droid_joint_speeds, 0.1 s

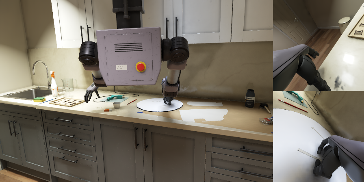R joints 38 -6 54 8 -56 -21, 684 -176 4, 2 0 -100, 93 36 2, 8, tips 16 30 108, 22 63 109, 5 43 74, -11 40 66, -27 37 59. L joints 51 6 39 -25 -109 127, 582 424 92, 8 0 -100, 71 -70 6, 96, tips 15 12 123, 26 -105 124, 5 -106 125, -16 -106 122, -40 -102 103. Torso joints 648. Base. Camera -1046 -156 536, 96 13 -23, 12 -99 -5

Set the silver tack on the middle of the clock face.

[-0.05, 0.00, 0.17, -0.01, -0.12, 0.01, 0.92, 0.000, 0.000, 0.000, 0.000, 0.000, 0.000, 0.000, 0.000, 0.000, 0.000, 0.000, 0.000, 0.000, 0.000, 0.000, 0.00, 0.00, 0.01, 0.00, 0.00, 0.00, 0.00, 0.000, 0.000, 0.000, 0.000, 0.000, 0.000, 0.000, 0.000, 0.000, 0.000, 0.000, 0.000, 0.000, 0.000, 0.000, 0.000, 0.000, 0.000, 0.00]
